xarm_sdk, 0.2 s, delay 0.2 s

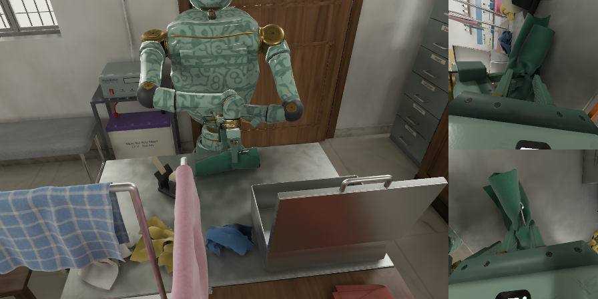R 469 64 58, 33 3 -94, 94 3 33, 24. L 417 30 63, 93 2 -36, -36 0 -93, 42. Base. Camera 1381 25 769, -81 0 -59, 3 100 -3
right.set_servo_cartesian([468.6, 63.8, 58.0, 160.7, -1.1, 92.2])
right.set_gripper_position(188)
left.set_servo_cartesian([417.0, 30.3, 62.6, -111.0, 0.2, -89.1])
left.set_gripper_position(324)
base.move(0.0, 0.0, 0.0)

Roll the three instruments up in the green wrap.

right.set_servo_cartesian([467.0, 64.6, 53.5, 144.0, -1.2, 92.2])
right.set_gripper_position(115)
left.set_servo_cartesian([422.4, 30.5, 67.8, -111.0, 0.2, -89.1])
left.set_gripper_position(353)
